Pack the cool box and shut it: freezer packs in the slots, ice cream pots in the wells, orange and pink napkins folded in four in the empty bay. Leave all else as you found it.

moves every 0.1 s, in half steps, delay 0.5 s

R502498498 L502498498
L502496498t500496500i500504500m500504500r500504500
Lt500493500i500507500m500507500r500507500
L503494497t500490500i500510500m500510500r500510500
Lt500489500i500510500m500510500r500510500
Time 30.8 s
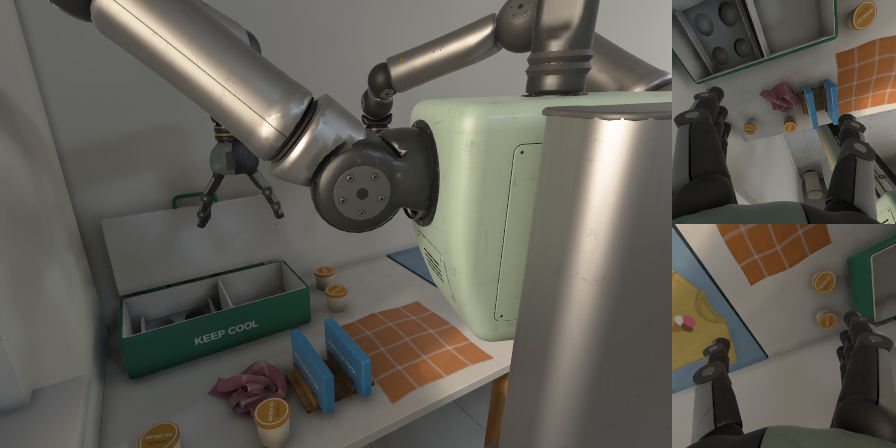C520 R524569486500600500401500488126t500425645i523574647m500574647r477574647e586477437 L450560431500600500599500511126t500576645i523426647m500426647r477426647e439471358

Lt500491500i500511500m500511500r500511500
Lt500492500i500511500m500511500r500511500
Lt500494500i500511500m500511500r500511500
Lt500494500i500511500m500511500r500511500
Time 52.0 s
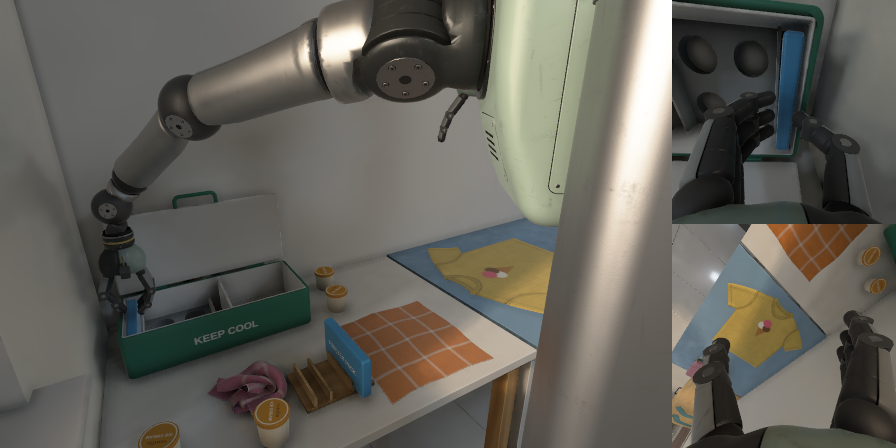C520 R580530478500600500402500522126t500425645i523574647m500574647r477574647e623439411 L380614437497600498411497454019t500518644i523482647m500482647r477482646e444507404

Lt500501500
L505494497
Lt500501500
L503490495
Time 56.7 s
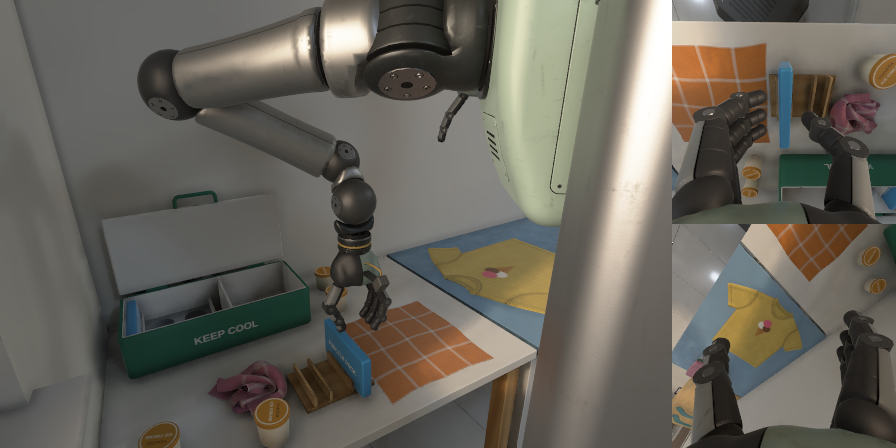C520 R580530478500600500402500522126t500425645i523574647m500574647r477574647e623439411 L506606403500600500408500460040t500530645i523472647m500472647r477472647e440499398

L482536529500492500500
L479544532500490500500
L484542525
L493538513502496500500t500498500i500502500m500502500r500502500
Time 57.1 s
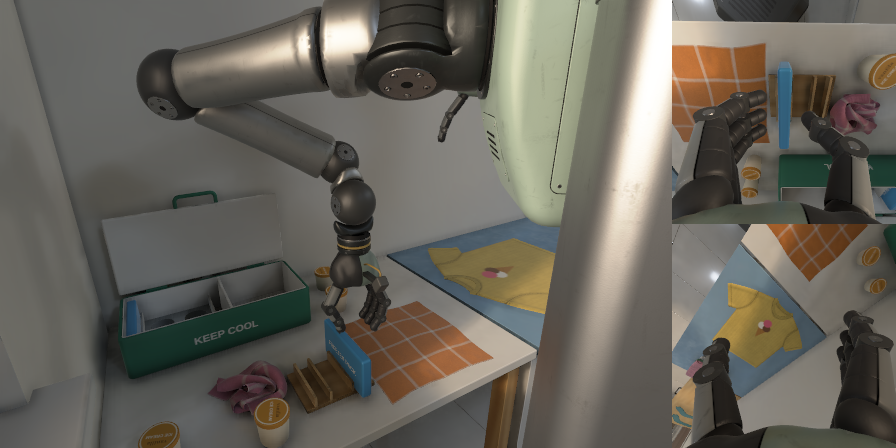C520 R580530478500600500402500522126t500425645i523574647m500574647r477574647e623439411 L506607404500600499409500460040t500530645i523472647m500472647r477472647e440499398

L500536502t500495500i500505500m500505500r500505500
L500532498t500491500i500509500m500509500r500509500
L501518496t500489500i500511500m500511500r500511500
Lt500498500i500501500m500501500r500501500
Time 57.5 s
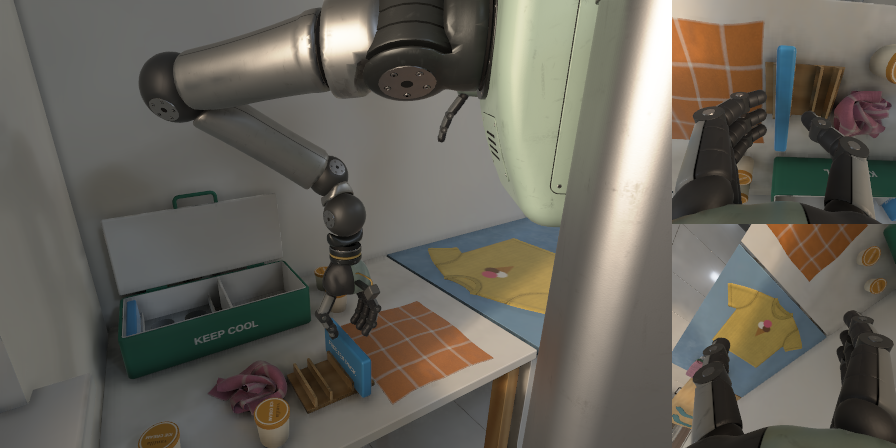C520 R580530478500600500402500522126t500425645i523574647m500574647r477574647e623439411 L501615410500600499411500454040t500530645i523472647m500472647r477472647e440500398

Lt500491498i500505499m500504499r500504499
Lt500486494i500507497m500507497r500507497
Lt500479491i500512496m500512496r500512496
hold
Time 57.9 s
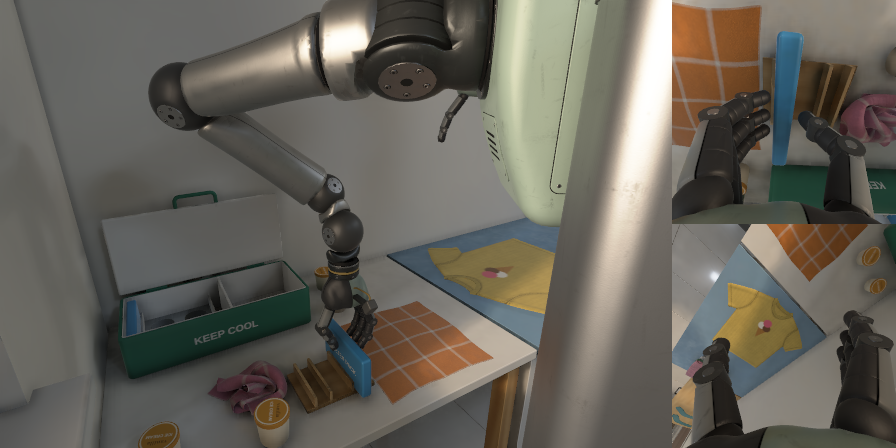C520 R580530478500600500402500522126t500425645i523574647m500574647r477574647e623439411 L501623411500600500412500453029t500524645i523478647m500478647r477478647e442503401

L502492498i500511497
L502472498t500483493m500510497r500510497
L502446498
L502418498
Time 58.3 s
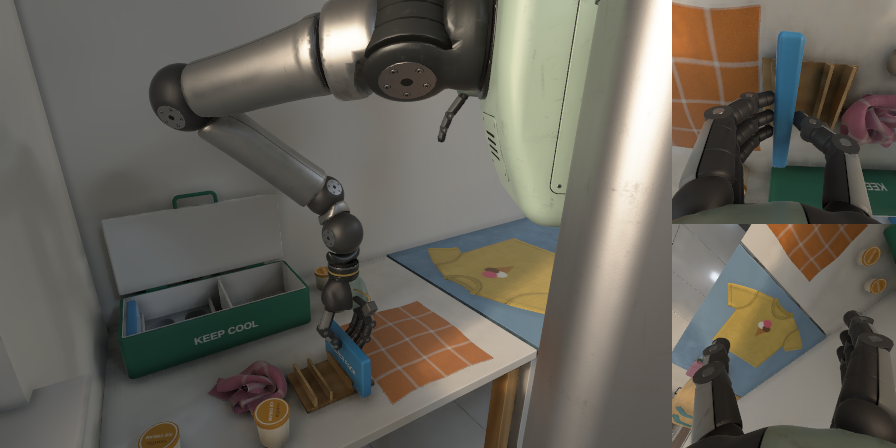C520 R580530478500600500402500522126t500425645i523574647m500574647r477574647e623439411 L501623411500600500412500453017t500517644i523482646m500482646r477482646e442503401

L500404500
L494418501
L489446504
L488456508
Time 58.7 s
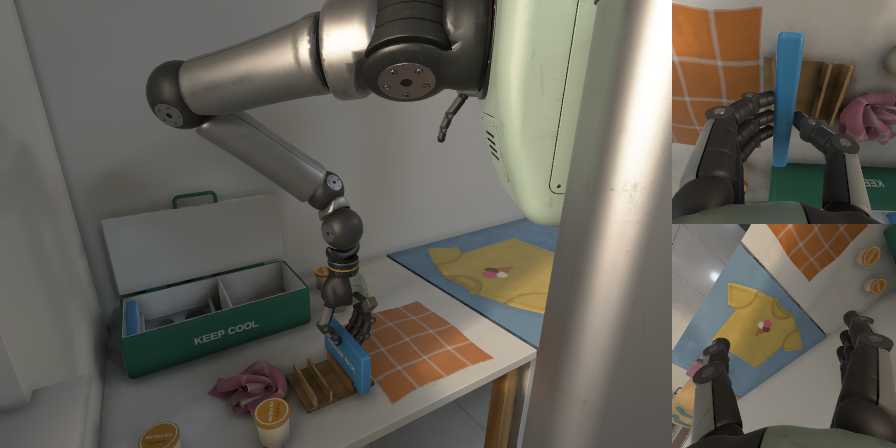C520 R580530478500600500402500522126t500425645i523574647m500574647r477574647e623439411 L501619411500600500412500453016t500517644i523483646m500483646r477483646e441502400

L486458509
Re498504502 L477460513e490492459
L449468528504500501500
L423472545506500499500
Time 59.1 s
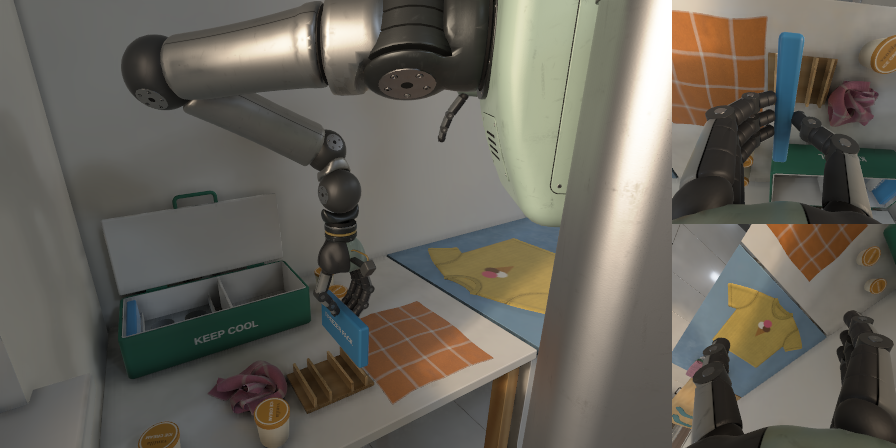C520 R580530478500600500402500522126t500425645i523574647m500574647r477574647e623439411 L500602412500600500412500453016t500517644i523483646m500483646r477483646e438495393

L410486546504502501500
L408496548506502501500
L409498552506500501500e497498465
L409498550506500501500
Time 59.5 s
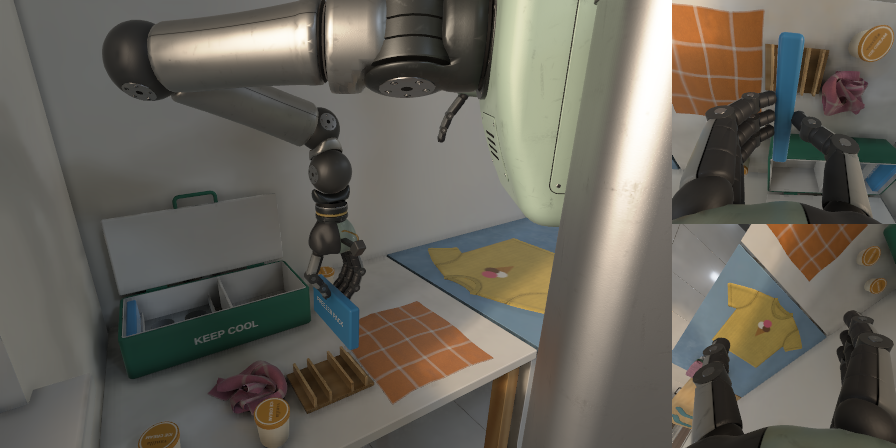C520 R580530478500600500402500522126t500425645i523574647m500574647r477574647e623439411 L495594415500600500411500454016t500517644i523483646m500483646r477483646e436491386

L409498550506500501500
L408498550506500501500
L410498548506500501500
L409498550506500501500
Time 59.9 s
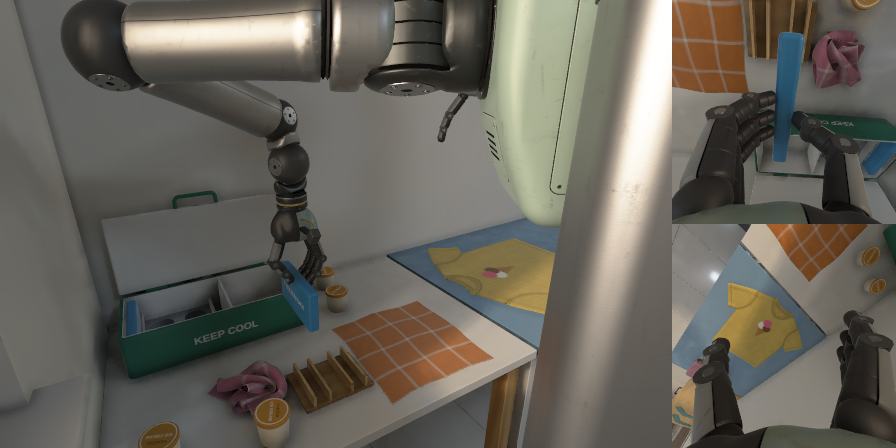C520 R580530478500600500402500522126t500425645i523574647m500574647r477574647e623439411 L474592426500600504411502454016t500517644i523483646m500483646r477483646e435488371

L409496550506500501500e499510522
L409496550506500501500
L412496549508502502500
L417496544
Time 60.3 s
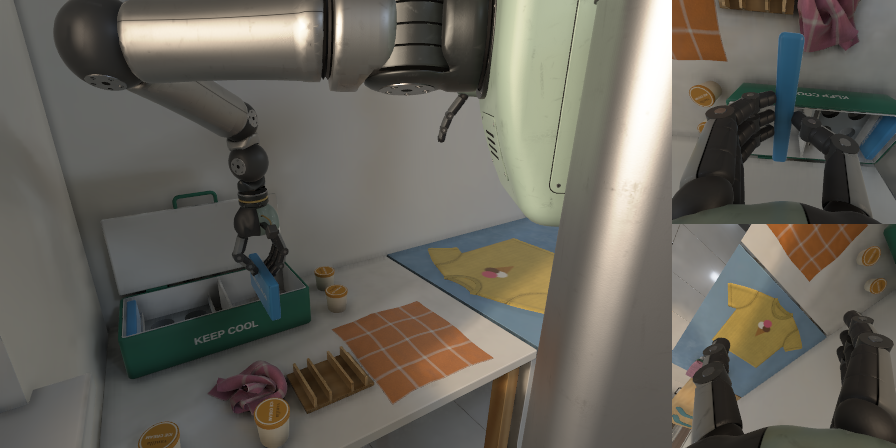C520 R580530478500600500402500522126t500425645i523574647m500574647r477574647e623439411 L454592438500600508411504454016t500517644i523483646m500483646r477483646e435488368

L438496532504500501500
L463496521
L484496507
L498494500502500502500
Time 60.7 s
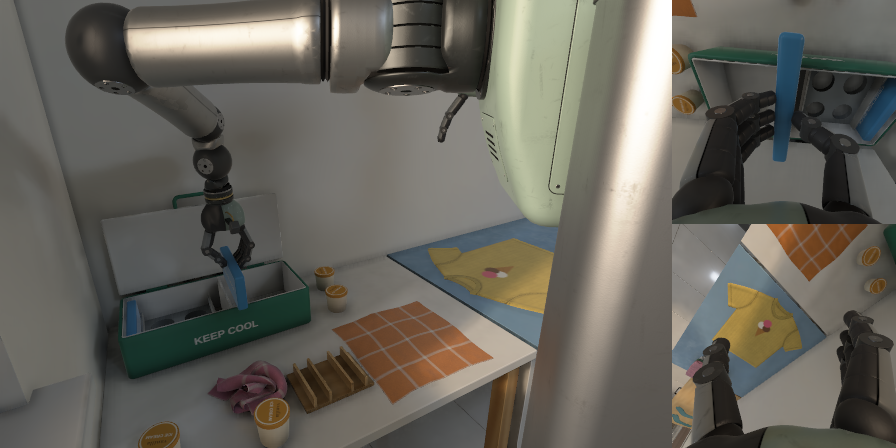C520 R580530478500600500402500522126t500425645i523574647m500574647r477574647e623439411 L433592450500599512411506455016t500517644i523483646m500483646r477483646e435489373

hold
hold
hold
hold
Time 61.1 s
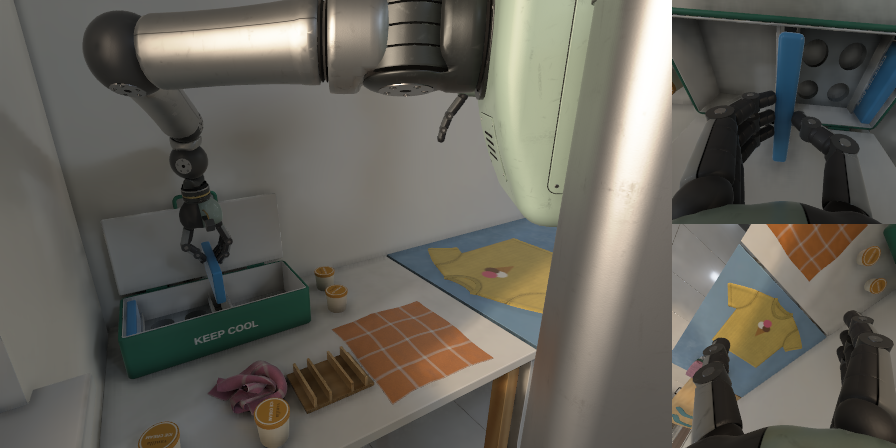C520 R580530478500600500402500522126t500425645i523574647m500574647r477574647e623439411 L421592457501599514411507455016t500517644i523483646m500483646r477483646e435489379

hold
L503496497
hold
hold
hold
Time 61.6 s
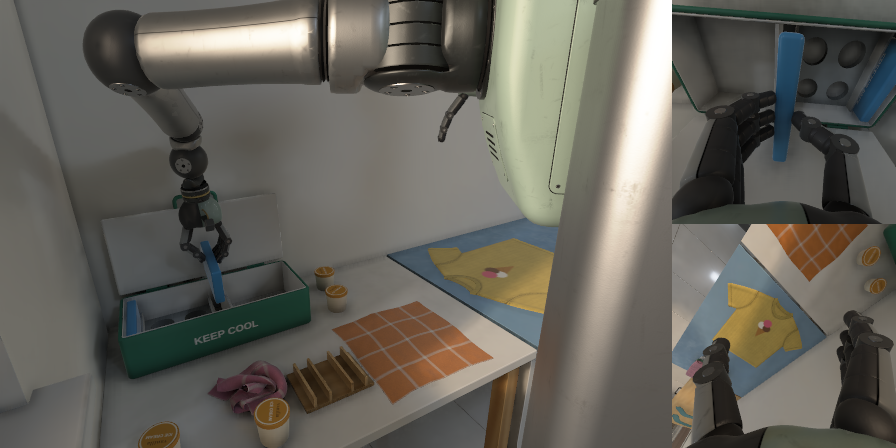C520 R580530478500600500402500522126t500425645i523574647m500574647r477574647e623439411 L421592457500599515411506455016t500517644i523483646m500483646r477483646e435489379

L502496492500498500500
L503500488500496500500
L503510488
L502520492
L504520491
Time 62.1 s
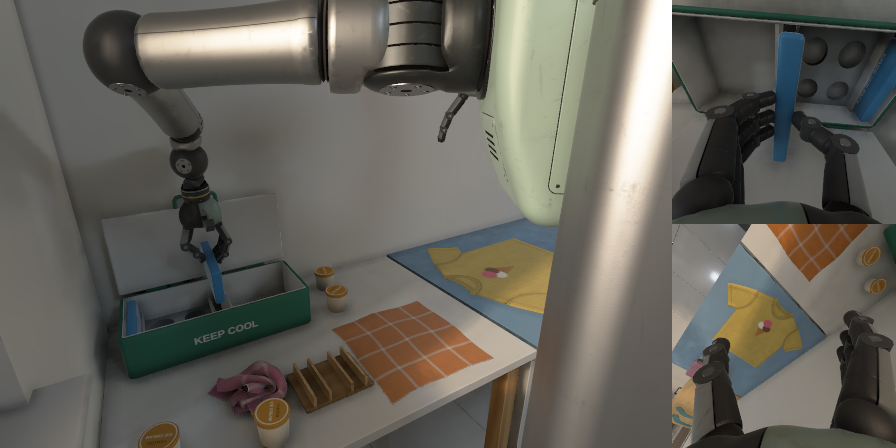C520 R580530478500600500402500522126t500425645i523574647m500574647r477574647e623439411 L421592457500599515411506455016t500517644i523483646m500483646r477483646e435489379

L506514491
L505514495497500497500
L503516505493500494500
L502518511491500496500
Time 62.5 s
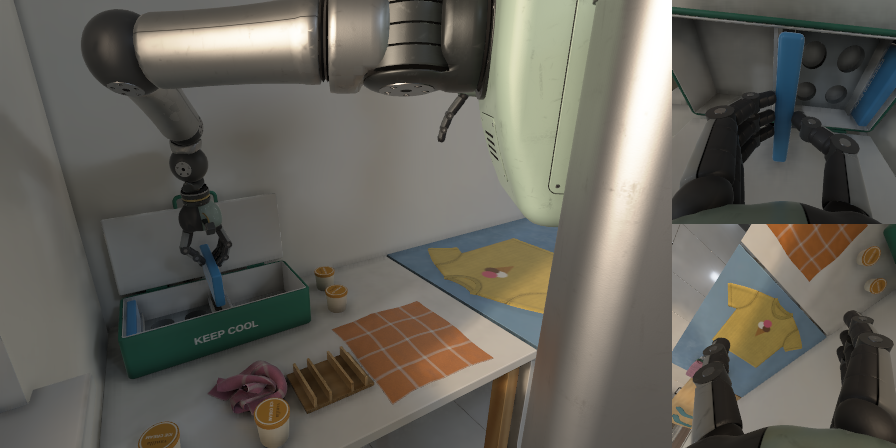C520 R580530478500600500402500522126t500425645i523574647m500574647r477574647e623439411 L421595455499599515411506454016t500517644i523483646m500483646r477483646e435489379

L503520513489500496500
L505522513489500496500
L504524511491500496500
L503526505494500501500
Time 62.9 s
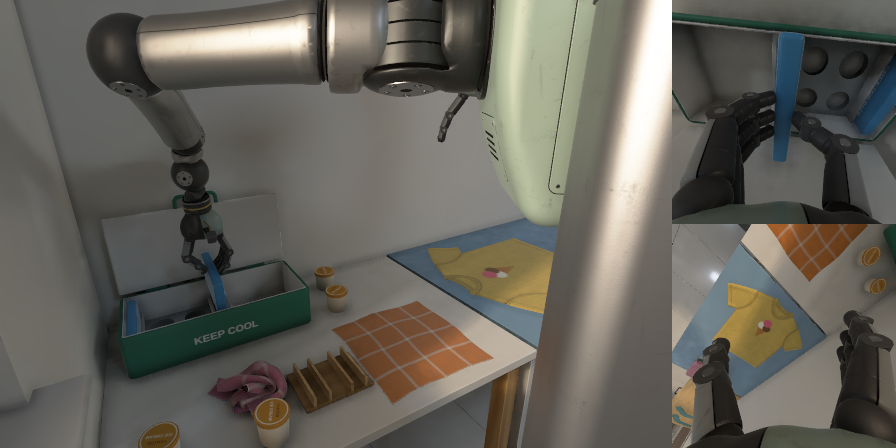C520 R580530478500600500402500522126t500425645i523574647m500574647r477574647e623439411 L422599455501599513412507454016t500517644i523483646m500483646r477483646e435490381

L504530499497500503500
L505530497497500505500
L505526497
L502514498499500504500
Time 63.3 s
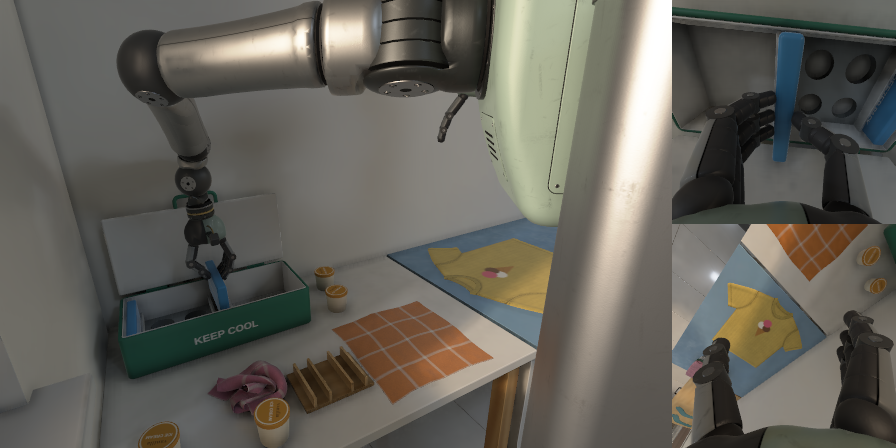C520 R580530478500600500402500522126t500425645i523574647m500574647r477574647e623439411 L422605458505600504412506453016t500517644i523483646m500483646r477483646e438493392

hold
hold
hold
hold
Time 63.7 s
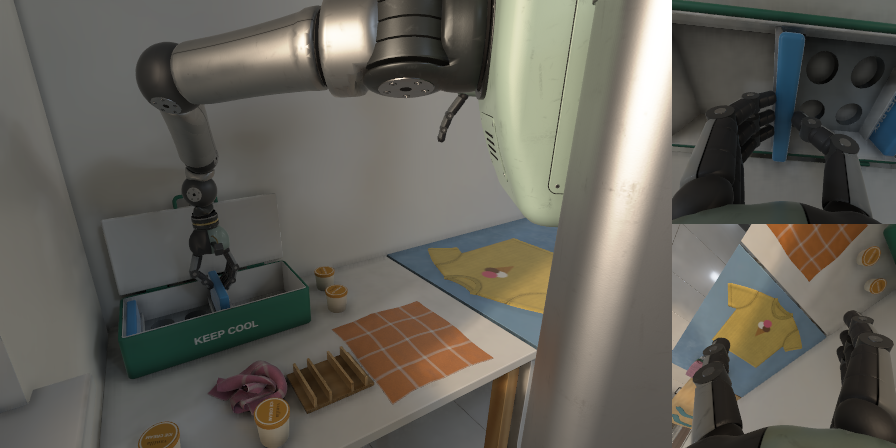C520 R580530478500600500402500522126t500425645i523574647m500574647r477574647e623439411 L423613458503600501412503453016t500517644i523483646m500483646r477483646e440496399

L503496497t500491497i500505498m500505499r500505499
Lt500501500i500501500m500501500r500501500
Li500499500m500499500r500499500
L502494498
Lt500500499i500499500m500499500r500499500
Lt500503500i500496500m500497500r500497500
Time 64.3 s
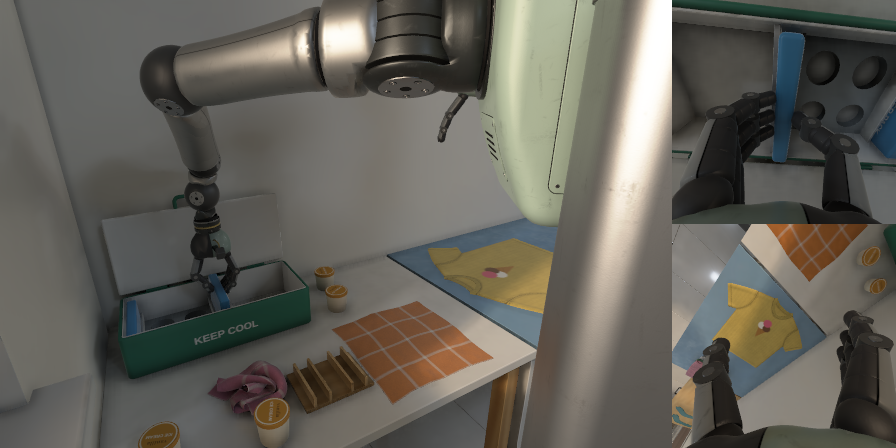C520 R580530478500600500402500522126t500425645i523574647m500574647r477574647e623439411 L423614458502600501412502453016t500517644i523483646m500483646r477483646e441497400

Lt500504501m500496500r500496500
Lt500504501i500496500
Lt500503501
hold
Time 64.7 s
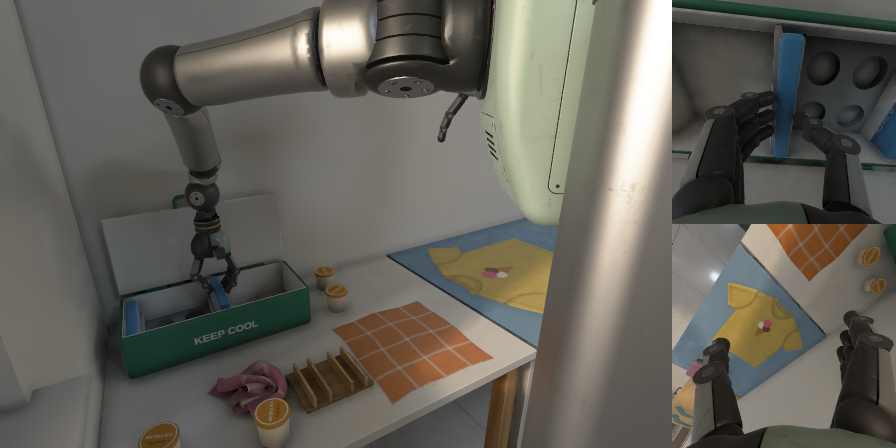C520 R580530478500600500402500522126t500425645i523574647m500574647r477574647e623439411 L423614459502600501412502453019t500519644i523482646m500482646r477482646e441497400

hold
L501496496t500501500
hold
L500494498
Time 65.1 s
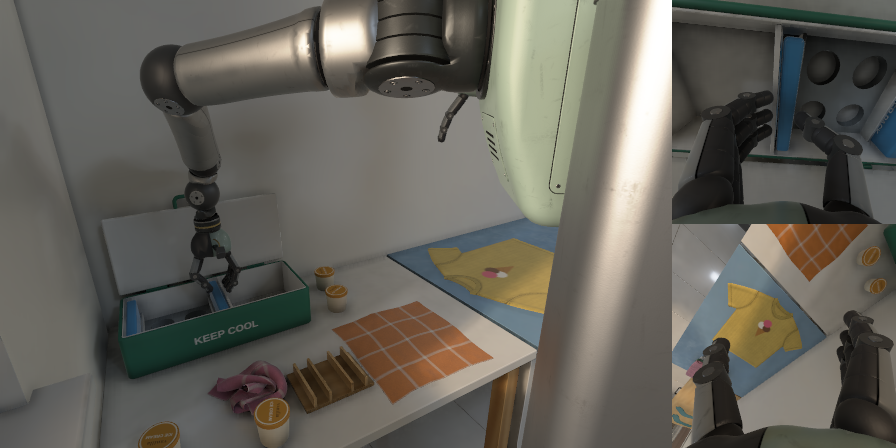C520 R580530478500600500402500522126t500425645i523574647m500574647r477574647e623439411 L423614459502600501412502453025t500522644i523479647m500479646r477478646e441497400

L502488498
L503478497
L512464503t500504500i500497500m500496500r500496500
L529448516t500507500i500493500m500493500r500493500
L551454531t500510500i500490500m500490500r500490500
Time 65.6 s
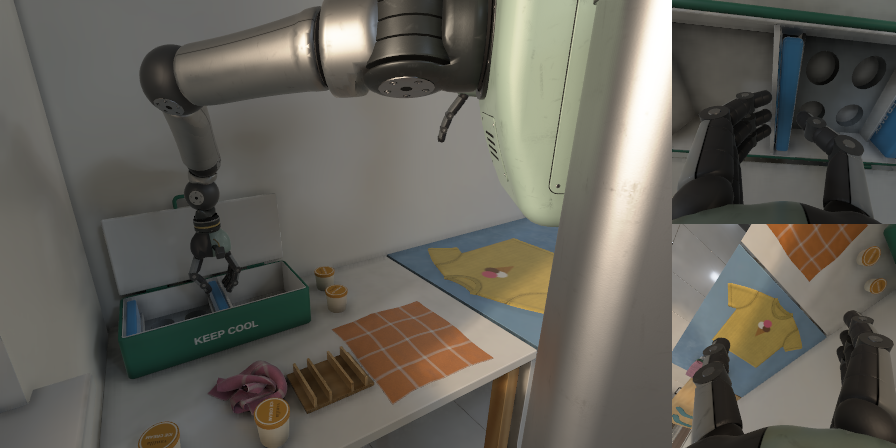C520 R580530478500600500402500522126t500425645i523574647m500574647r477574647e623439411 L423614458502600501412502453028t500524645i523477647m500478646r477478646e441497400

L574482546t500512500i500489500m500489500r500489500
L588500558t500512500i500488500m500488500r500488500
L589506560t500513500i500488500m500488500r500488500e529510564
L590506558500500502500t500513500i500488500m500488500r500488500
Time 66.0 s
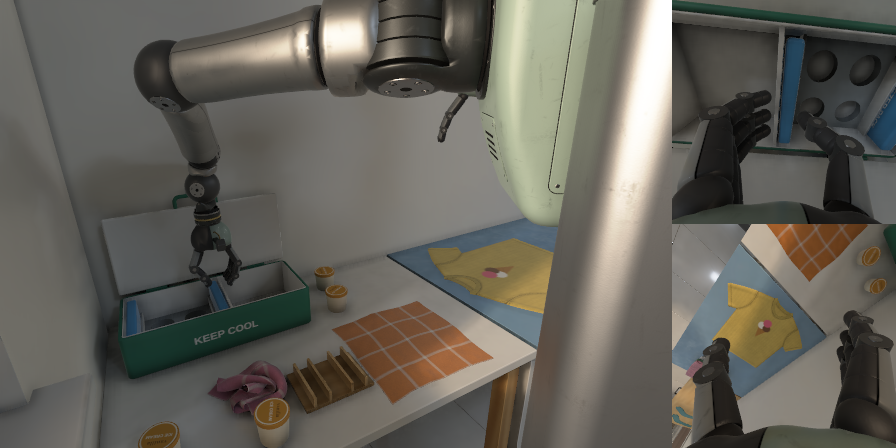C520 R580530478500600500402500522126t500425645i523574647m500574647r477574647e623439411 L424608460502600501412502453031t500525645i523476647m500476646r477476646e440496398

L590504558
L590506556m500495500
L590504558500502500500
L588504558
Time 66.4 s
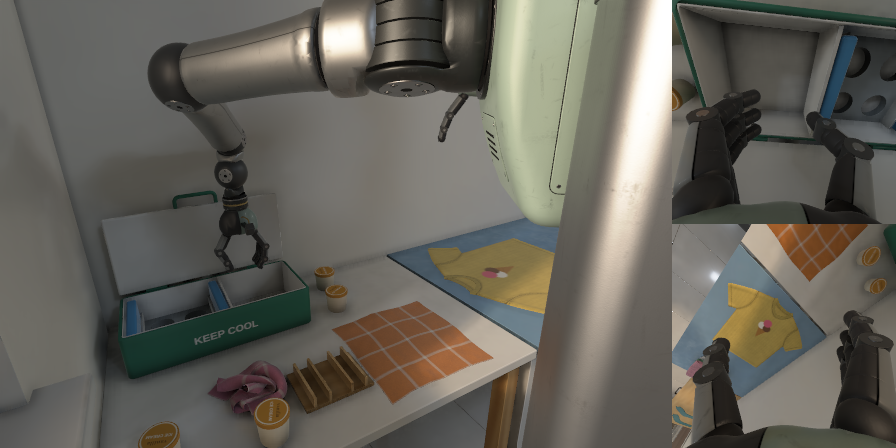C520 R580530478500600500402500522126t500425645i523574647m500574647r477574647e623439411 L440605471502600501412502453056t500537645i523463647m500464646r477463646e442496403

L592506559
L588506556500500502500
L586504555e576512567
L575502549
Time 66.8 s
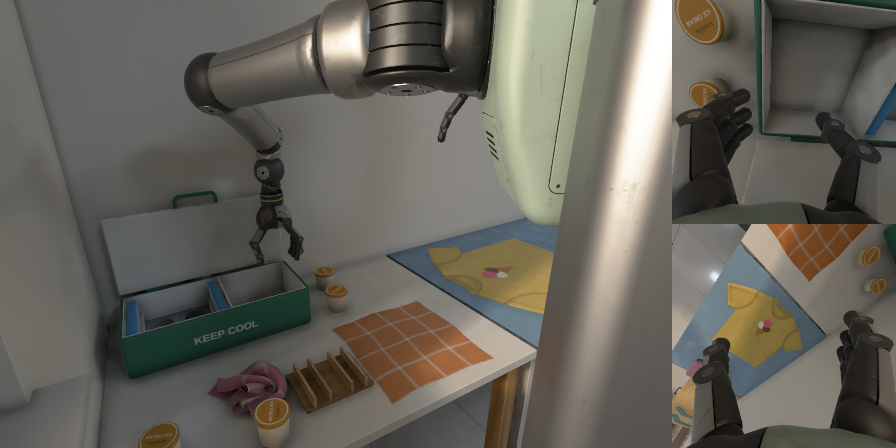C520 R580530478500600500402500522126t500425645i523574647m500574647r477574647e623439411 L460606484501600500412501453076t500548645i523454647m500454646r477454646e450498417

L556500534
L531500517
L511498504
hold
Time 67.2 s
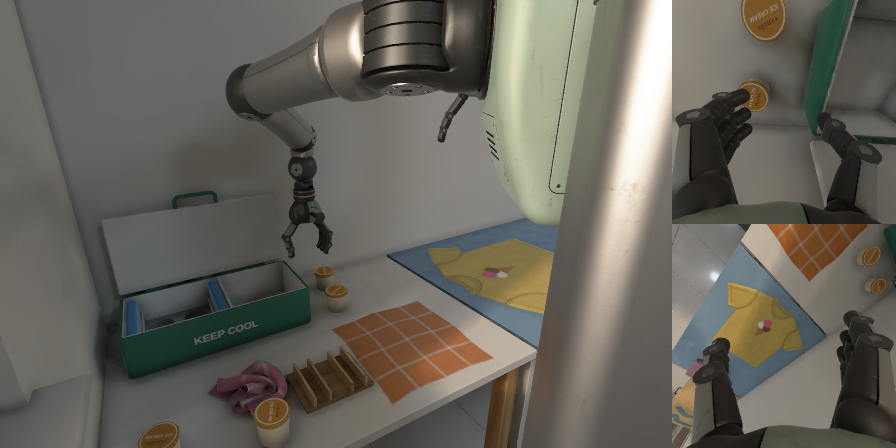C520 R580530478500600500402500522126t500425645i523574647m500574647r477574647e623439411 L479608497501600499411500454077t500548645i523454647m500454646r477453646e462502431

hold
hold
hold
L500516500
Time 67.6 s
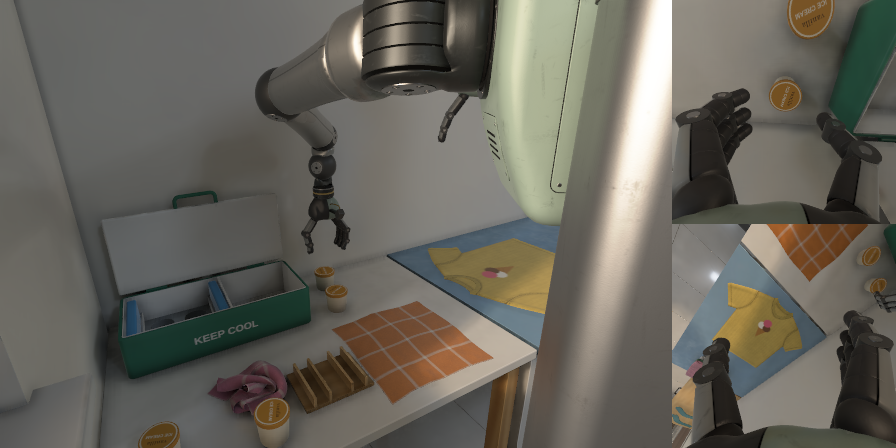C520 R580530478500600500402500522126t500425645i523574647m500574647r477574647e623439411 L490609504500600499411500454077t500548645i523454647m500454646r477453646e473504440

L498536502
L496556501500502502500
L496564501
L498560502502500500500
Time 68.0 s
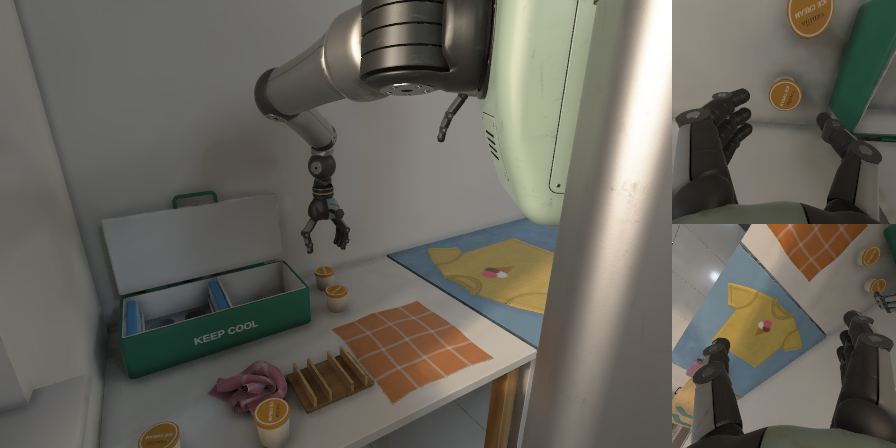C520 R580530478500600500402500522126t500425645i523574647m500574647r477574647e623439411 L489609504501600500411500454077t500548645i523454647m500454646r477453646e474504440

L498546500t500498500i500502500m500502500r500502500
L501538496t500494500i500505500m500505500r500506500
L501532496t500491500i500508500m500509500r500509500
L501516496t500489500i500511500m500511500r500511500
